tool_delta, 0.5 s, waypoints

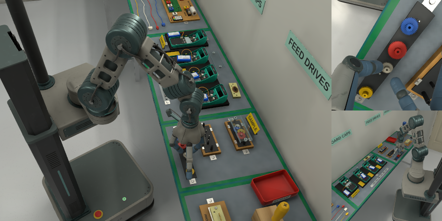R 93 983 696, 0 100 0, 100 0 2, 25, tips 0 -22 157, 124 0 138, 0 22 157, -124 0 138. Base. Camera 1021, 1 74 67, 100 -1 0

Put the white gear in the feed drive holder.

R500501520500500500501t500500500i500500500m500500500r500500500 B500500500
